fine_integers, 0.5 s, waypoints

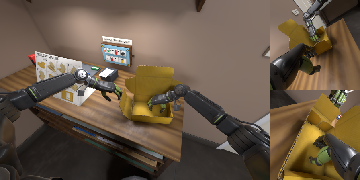R 530 -35 17, 1 1 -100, 8 100 1, 47, tips 15 16 124, 21 78 125, 4 78 125, -13 78 121, -27 80 109. L 495 230 105, 7 -21 -98, -25 94 -22, 40, tips 16 -21 124, 21 -76 125, 4 -77 125, -12 -80 122, -28 -81 109. Base. Head 12 43. Camera 101 18 588, 71 14 -69, 20 -98 0
52992,-3481,1728,1275,31258,92,4704,1492,1603,12407,2079,7805,12518,403,7809,12498,-1257,7838,12129,-2695,8015,10931,49539,22964,10534,-4085,30530,-3392,4041,1557,-2124,12403,2065,-7609,12528,374,-7721,12480,-1216,-7950,12179,-2778,-8131,10933,0,0,0,2019,7589

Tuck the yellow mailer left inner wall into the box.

52809,-3632,476,1146,31324,243,4648,1392,1676,12506,2178,7999,12616,405,7730,12528,-1255,7842,12126,-2700,8029,10929,50856,17163,10171,-2118,30259,-6509,4841,1457,-1524,12403,2065,-7809,12529,470,-8047,12573,-1219,-7925,12177,-2759,-8126,10878,-1,5,-7,2023,7589
